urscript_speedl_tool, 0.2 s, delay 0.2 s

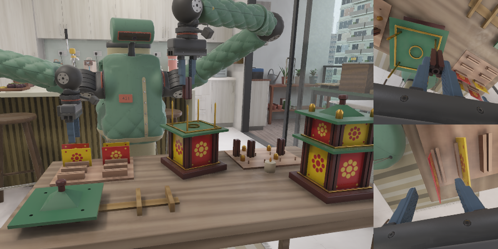R -402 253 921, 0 100 0, 17 0 -99, 64. L 1 47 820, 1 100 0, -87 1 -49, 20. Camera 1115, 0 22 98, 100 -1 0

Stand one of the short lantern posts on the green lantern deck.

speedl(in_tool([-0.007, -0.004, 0.000, 0.00, 0.00, 0.00]), a=5) # right
rq_move(107) # right
speedl(in_tool([-0.003, 0.007, -0.002, 0.00, 0.00, 0.00]), a=5) # left
rq_move(255) # left
